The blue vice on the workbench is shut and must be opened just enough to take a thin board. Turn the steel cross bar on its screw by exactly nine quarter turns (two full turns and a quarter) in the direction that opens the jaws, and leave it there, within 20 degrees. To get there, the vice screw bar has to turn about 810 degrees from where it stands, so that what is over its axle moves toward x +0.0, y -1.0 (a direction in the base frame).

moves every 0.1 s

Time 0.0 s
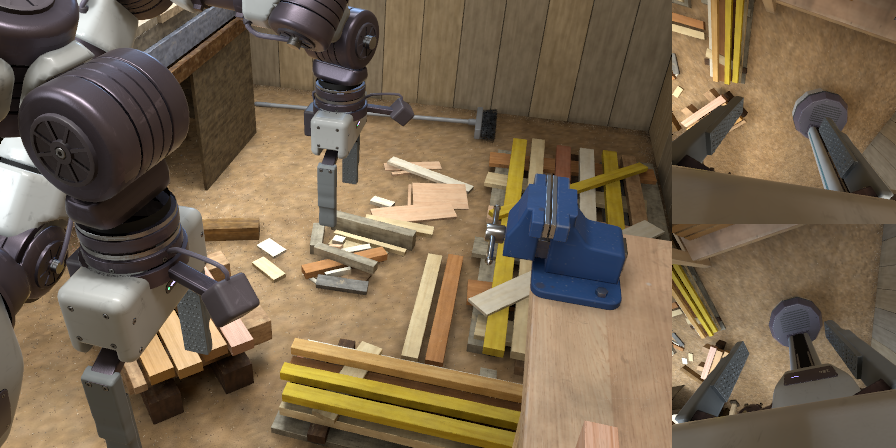C535 R466602337500600500472500404104e420537296 L501626446500600500473500404104e438548451

R498500499 L499499499500500500460
L500500500500500498460
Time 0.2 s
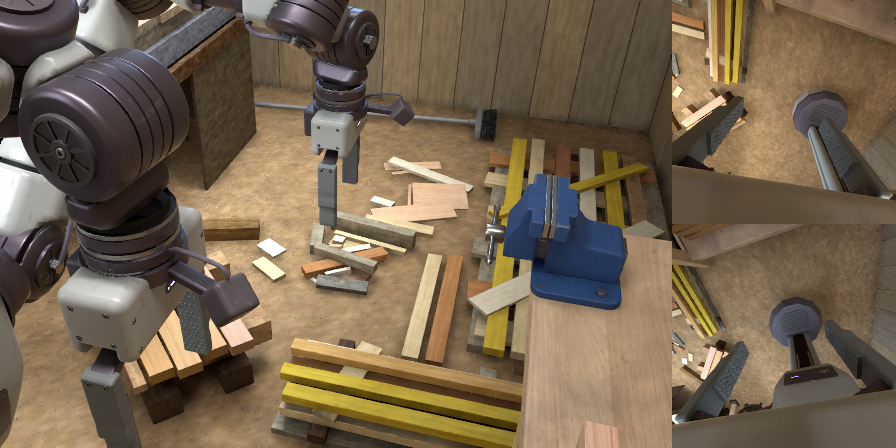C535 R466602337500600500472500404104e420537296 L501626446500600500473500404103e438548451

L503501501499500496460
L507502504498500492460
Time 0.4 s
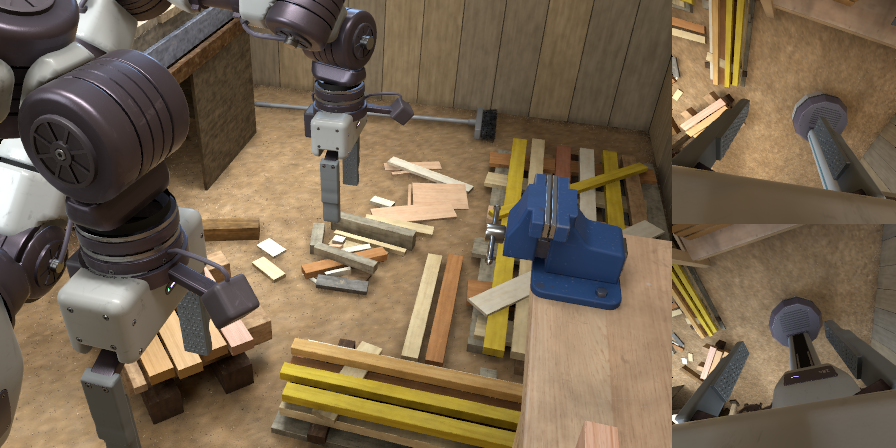C535 R466602337500600500472500404104e420538296 L502627447504600499473500404084e437549452

L512503506497500488460
L515505507496500485460
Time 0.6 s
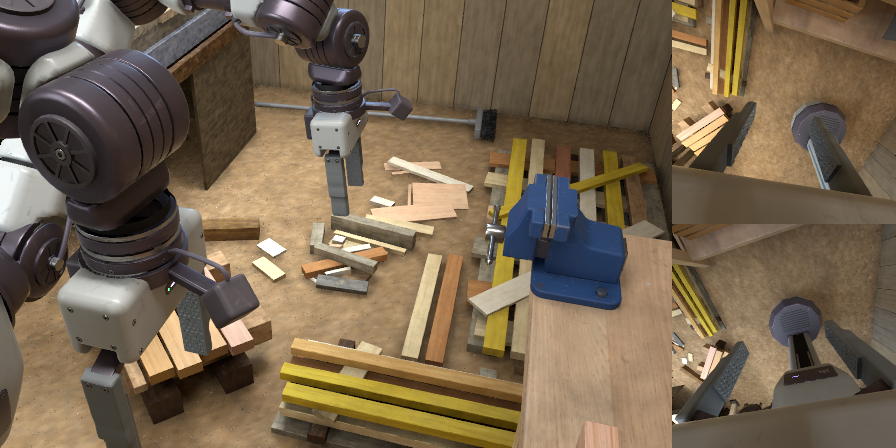C535 R466602337500600500472500404104e420538296 L504628448510599497473500404070e434552457

L518506508495500483460
R499499499 L519505509495500482460
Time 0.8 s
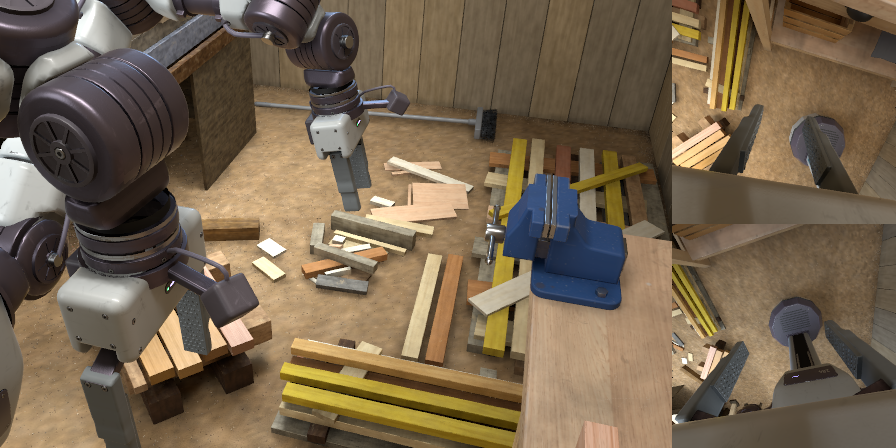C535 R466602337500600500472500404104e420538296 L509629450525596493473500404048e431557465

L519504509495500482460
L520504509495500482460
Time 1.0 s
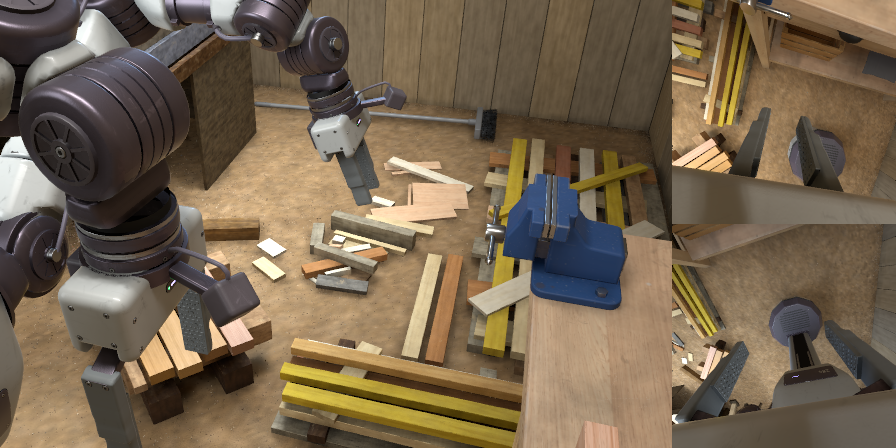C535 R466602337500600500473500404104e420537296 L514631452538592489473500404030e427563471

L520504509495500482466
L519504509495500481500
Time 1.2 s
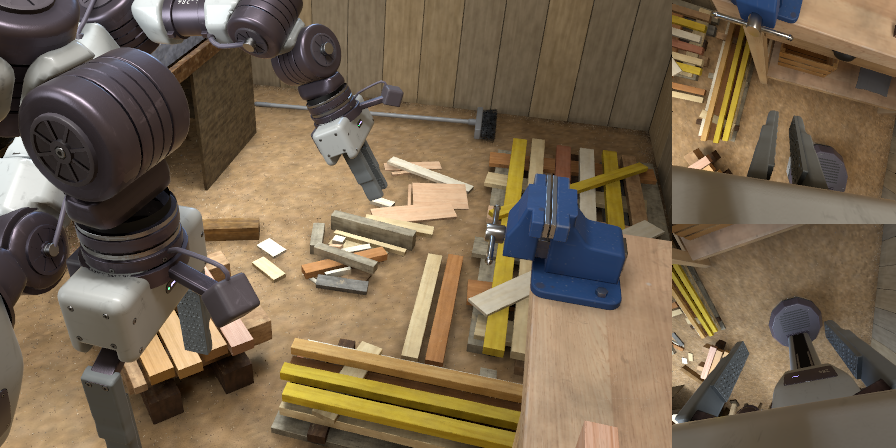C535 R466602337500600500472500404104e420537296 L517631454546588487473500404016e424571477

L518503509495500481500
L518503509495500482500
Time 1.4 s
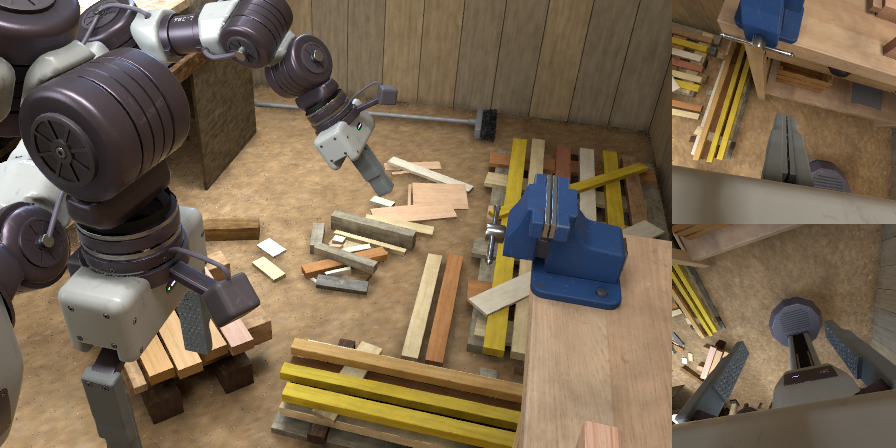C535 R466602337500600500473500404104e420538296 L522632457560578483473500404000e421582483

L519503508495500482500
L519502508495500482500
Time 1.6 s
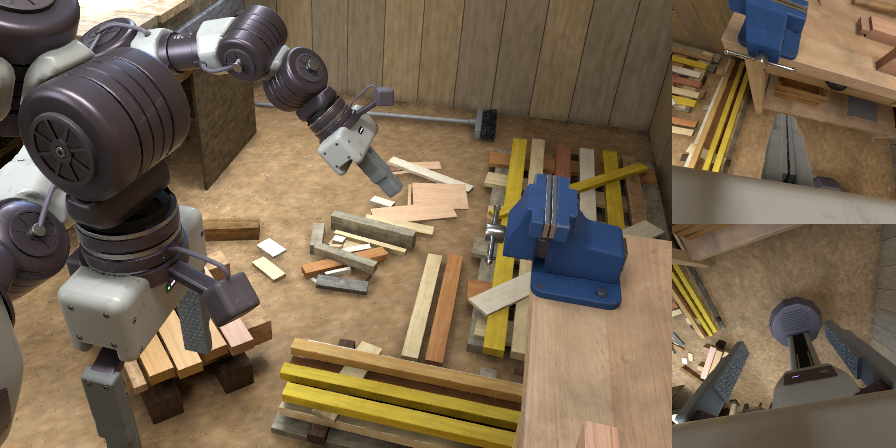C535 R466602337500600500472500404104e420538296 L526634458570569480472500404000e418590487

L518501508495500481500
L516501509495500481500
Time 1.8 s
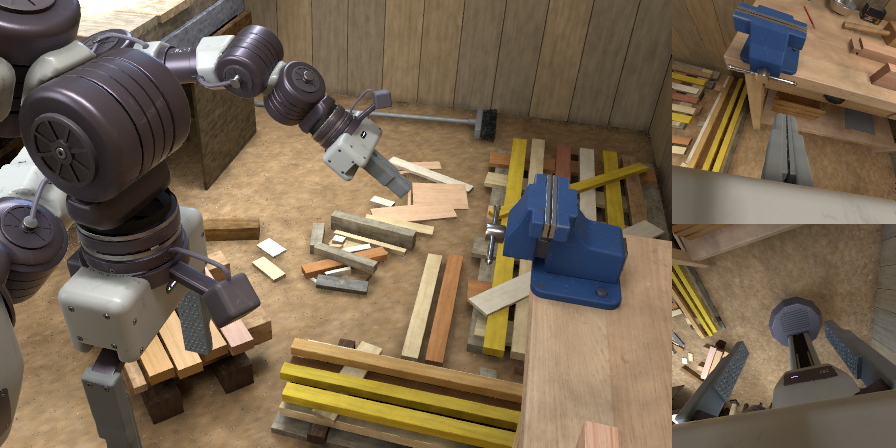C535 R467602337500600500472500404104e420538296 L530634460576561478472500404000e414595488

L516501510495499481500
L516501511495499482500
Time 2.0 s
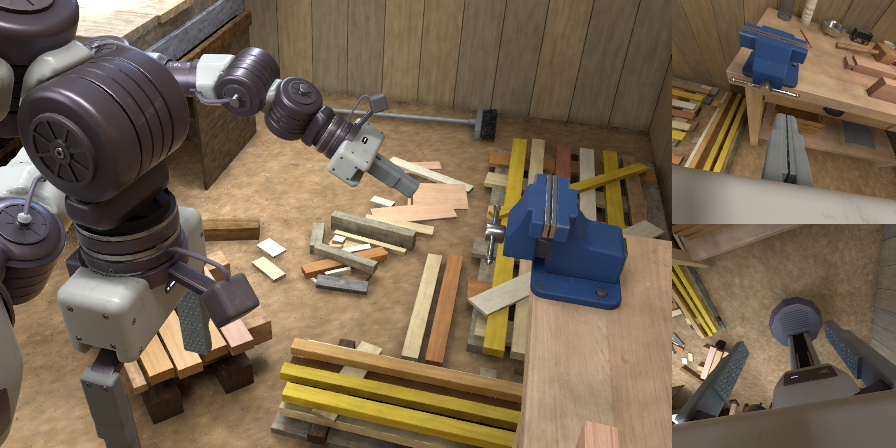C535 R466602337500600500472500404104e420538296 L534634462585547476473500404000e411598489

L516501511495500482500
L515501511495500482500
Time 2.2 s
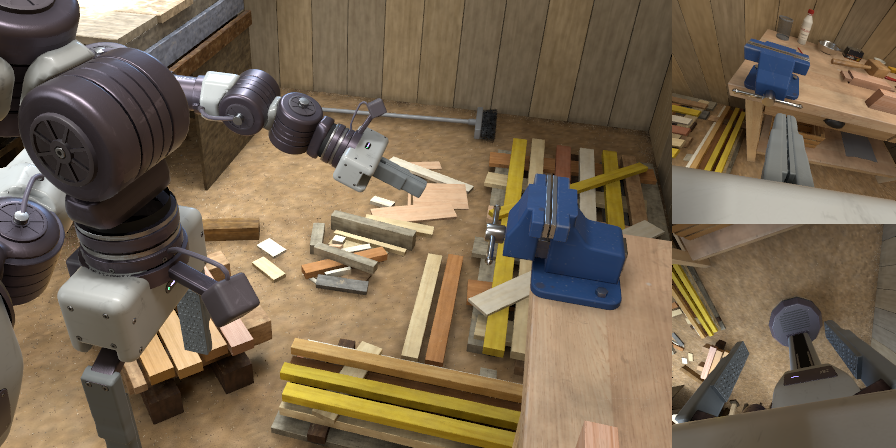C535 R466602337500600500472500404104e420538296 L538635465590535474472500404000e411600490

L513501511495500482500
L511500509496500484500
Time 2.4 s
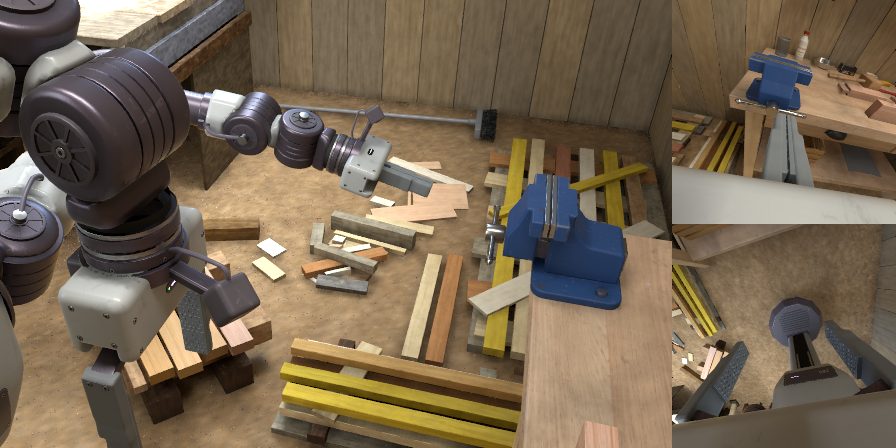C535 R467602337500600500472500404104e420538296 L541636467594522473472500404000e411603490

L508499507497500487500
L506499505497500490500
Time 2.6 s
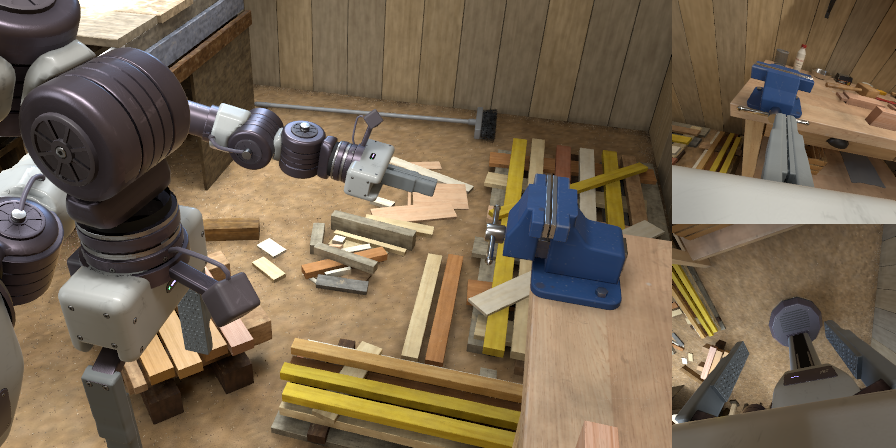C535 R467602337500600500472500404104e420538296 L542636468595516472472500404000e413606490

L504499504498499493500
L502499501499499496500
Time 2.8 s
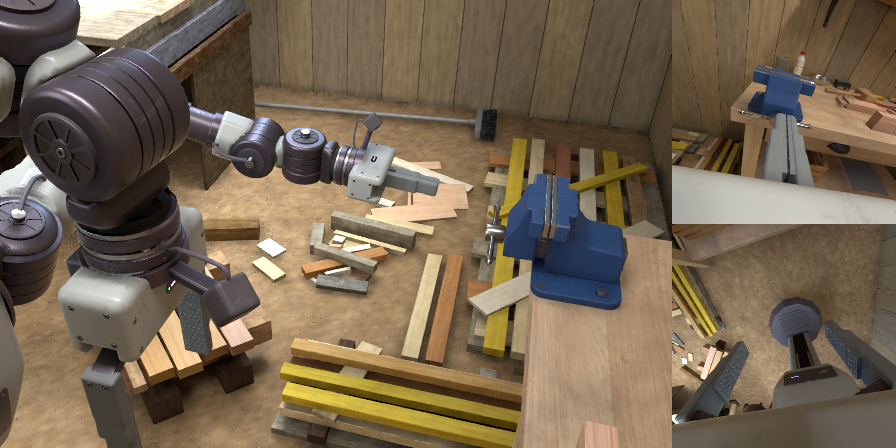C535 R467602337500600500472500404104e420538296 L544636469596510473473500404000e415607490

hold
hold
hold
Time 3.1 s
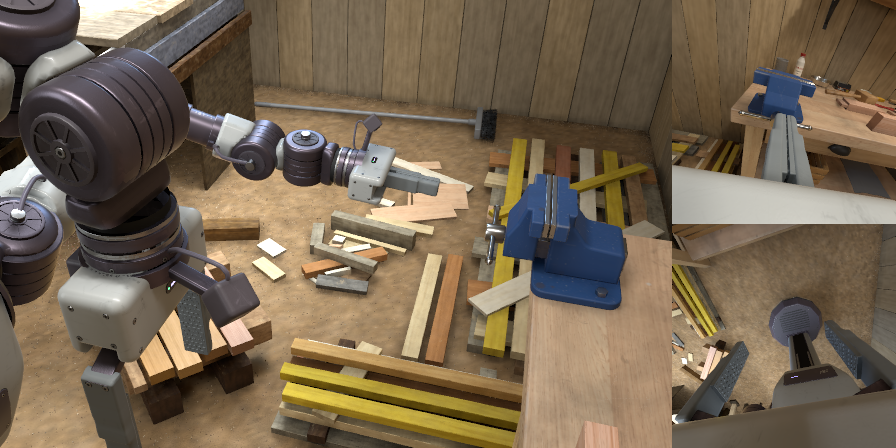C535 R466602337500600500472500404104e420537296 L544636469596509473473500404000e415607490

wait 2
L498498500
hold
L498498499
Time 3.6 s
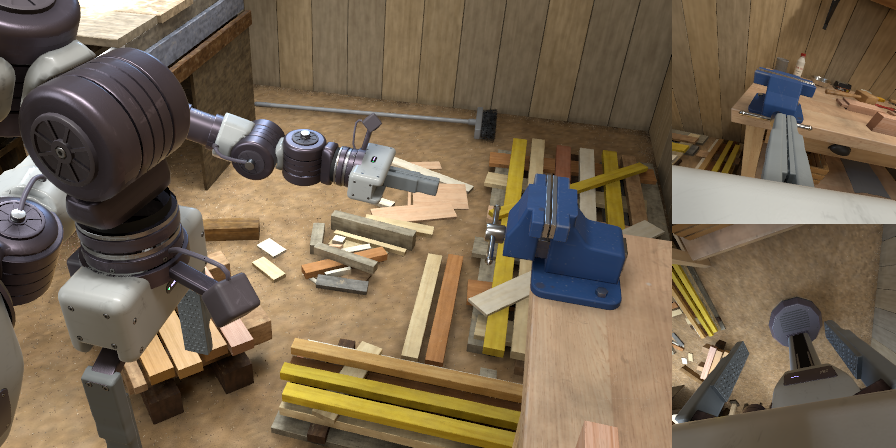C535 R466602337500600500472500404104e420537296 L544636469596509473473500404000e415607490

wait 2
L500499499
L505499497
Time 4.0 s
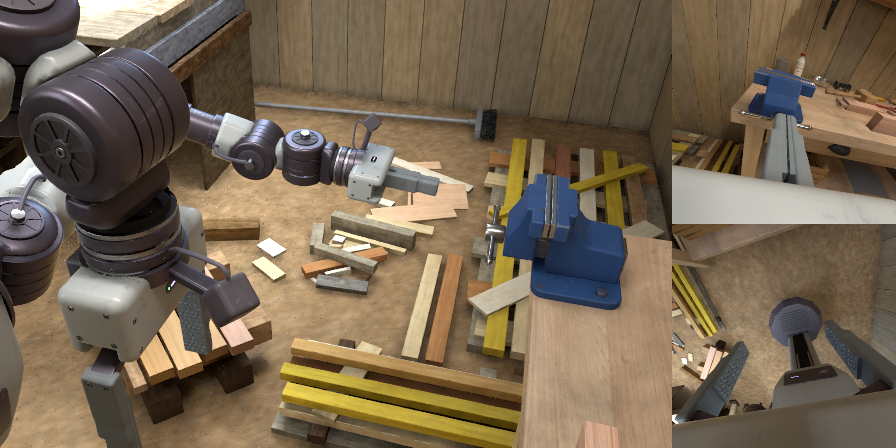C535 R466602337500600500472500404104e420537296 L544636469596509473473500404000e415607490

L513500495
L522502490
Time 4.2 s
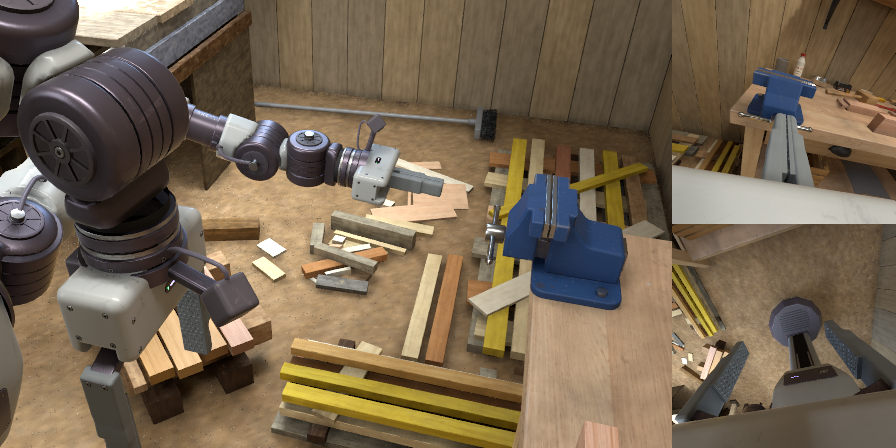C535 R466602337500600500472500404104e420537296 L546636468596509473473500404000e418608490

L528503485
L530504482500501500500
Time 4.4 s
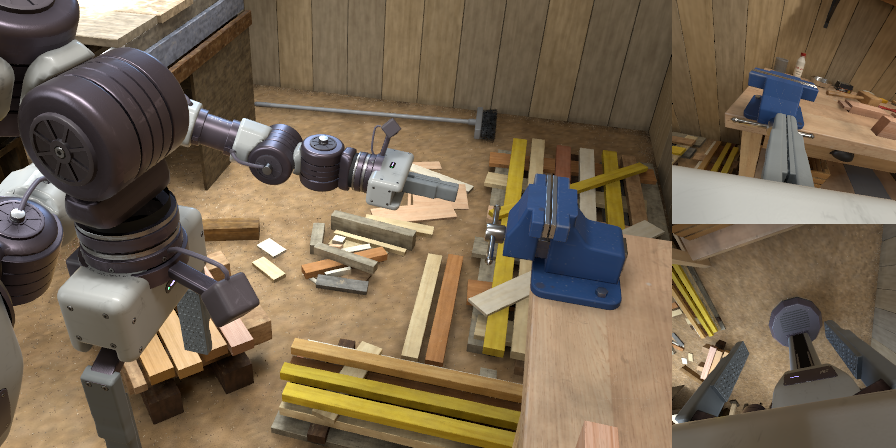C535 R466602337500600500472500404104e420538296 L551636466596509473473500404000e423611489

L529504480
L523505478
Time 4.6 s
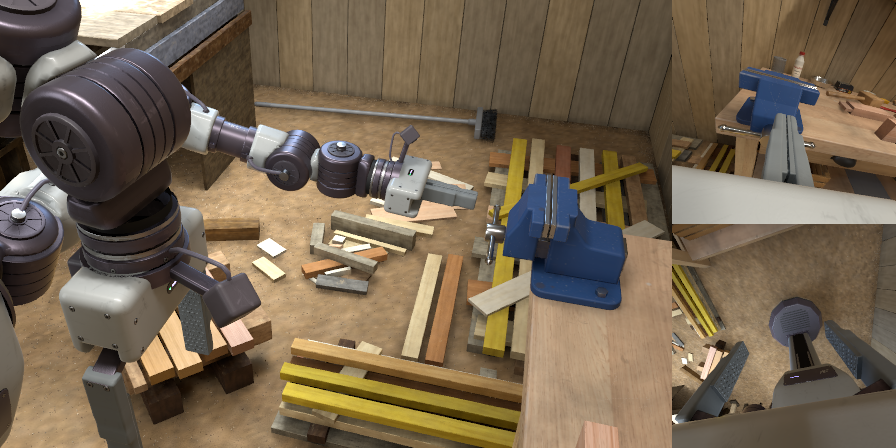C535 R467602337500600500472500404104e420537296 L559638462596509472472500404000e430614488

L518506476
L510510477
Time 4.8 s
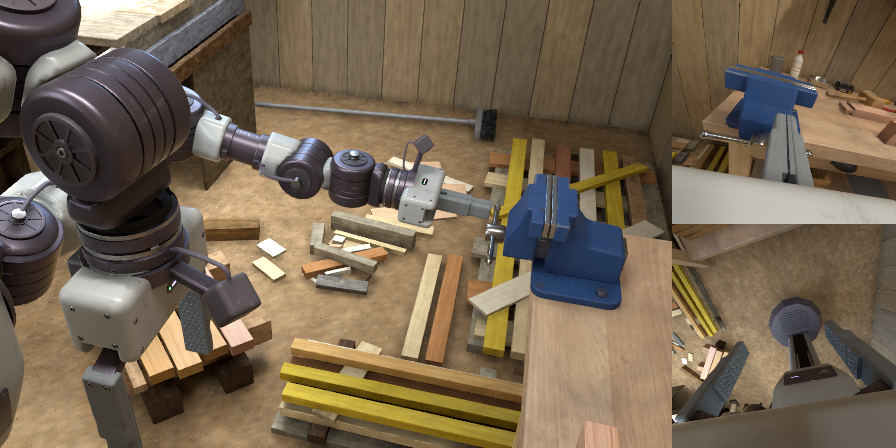C535 R467602337500600500472500404104e420537296 L563639458596509472472500404000e434616486

L504513479
L500515483
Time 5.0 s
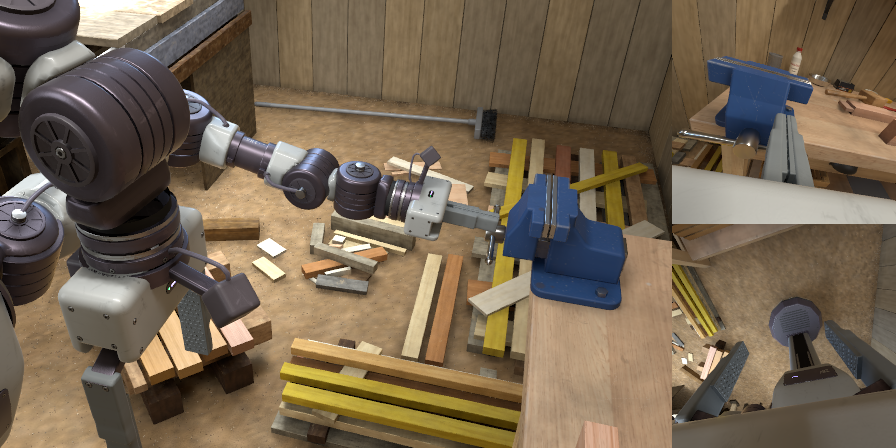C535 R467602337500600500472500404104e420537296 L565643452596509472472500404000e437618485

L498516486
L496517490
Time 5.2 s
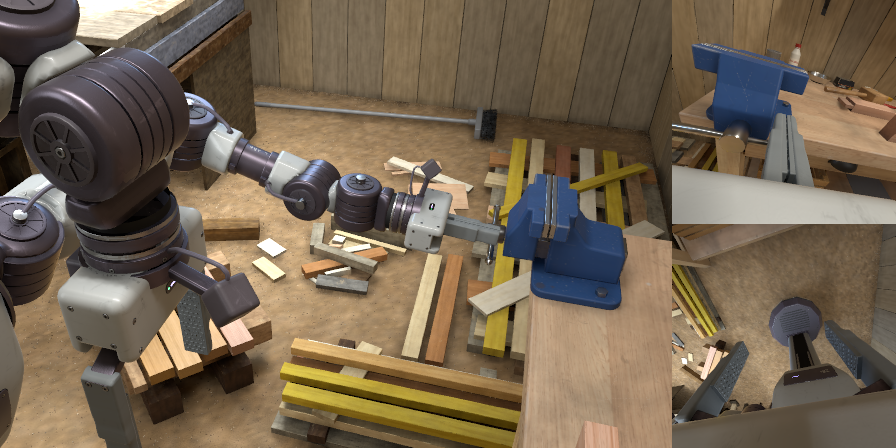C535 R466602337500600500472500404104e420537296 L565646450596509472472500404000e438619485

L497518492
L498522495
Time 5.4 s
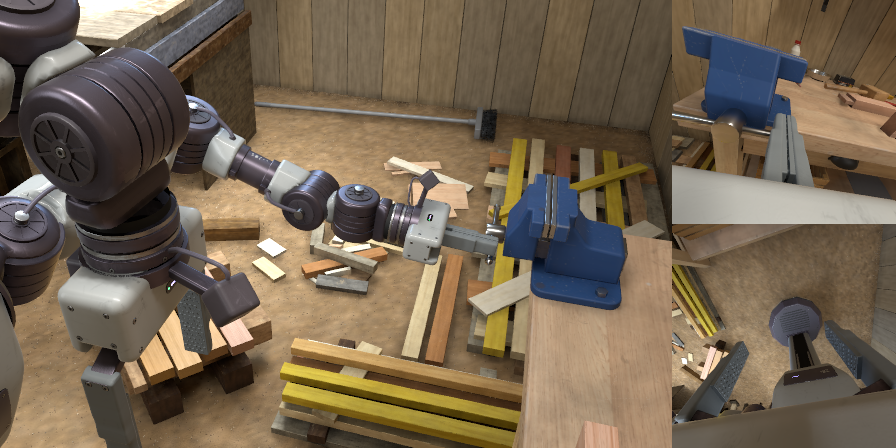C535 R466602337500600500472500404104e420537296 L564649448596509472472500404000e439620484

L500529499500500500500
L503536507
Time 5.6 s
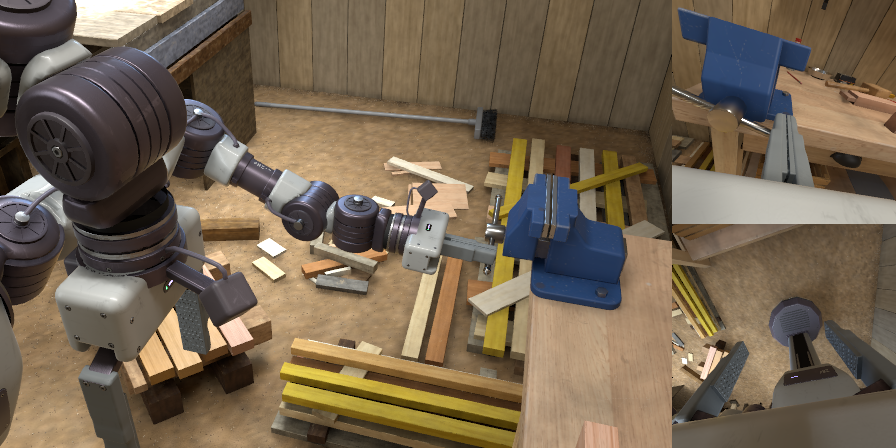C535 R466602337500600500472500404104e420537296 L564654448596507473472500404000e441622483

L505538515
L507533526
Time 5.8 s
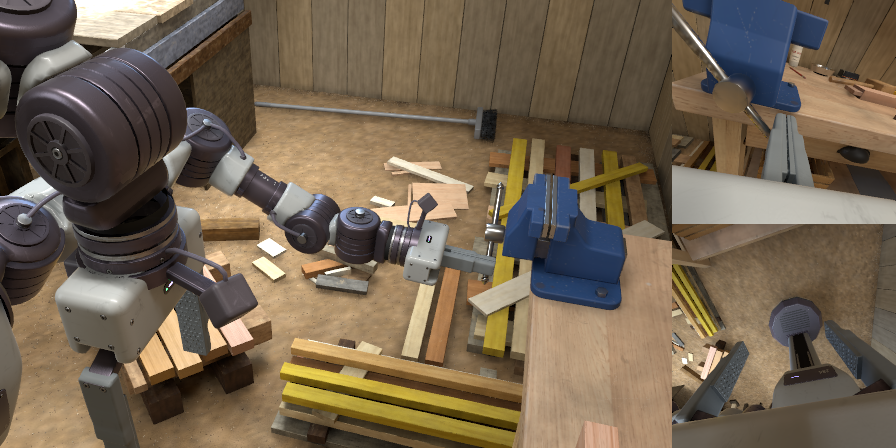C535 R466602337500600500472500404104e420538296 L566662451596508472472500404000e444625482

L509523534
L509510540
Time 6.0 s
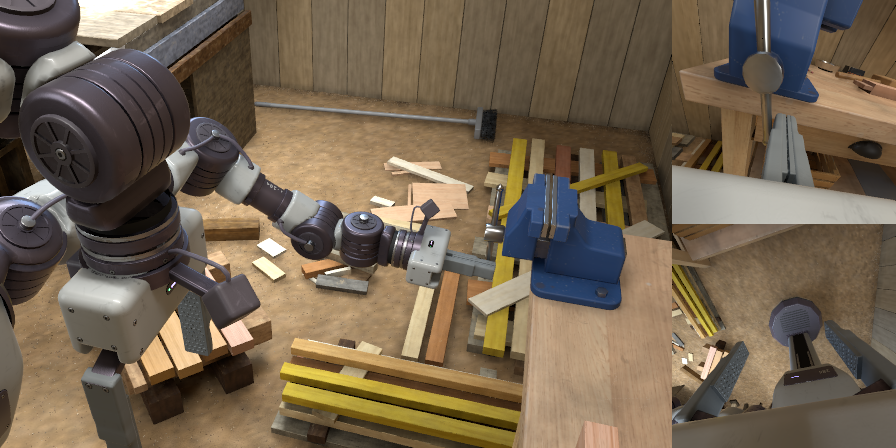C535 R467602337500600500472500404104e420538296 L567666455596508472472500404000e446628480

L509498540
L508485540
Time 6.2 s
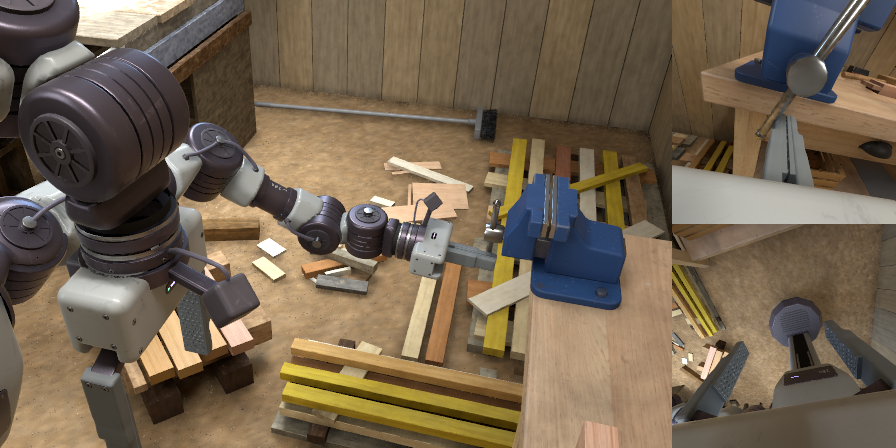C535 R466602337500600500472500404104e420537296 L569668462595508471471500404000e447630479

L507475536
L504464527
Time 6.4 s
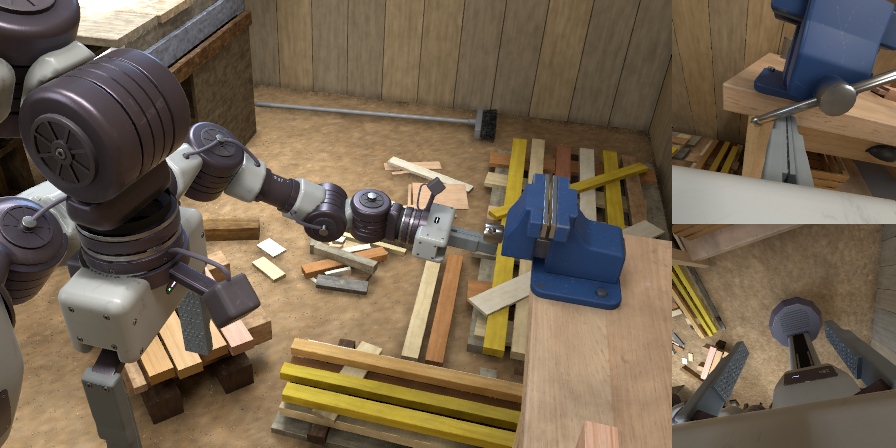C535 R467602337500600500472500404104e420537296 L571665470595509471471500404000e447629480

L500457517
L496453504
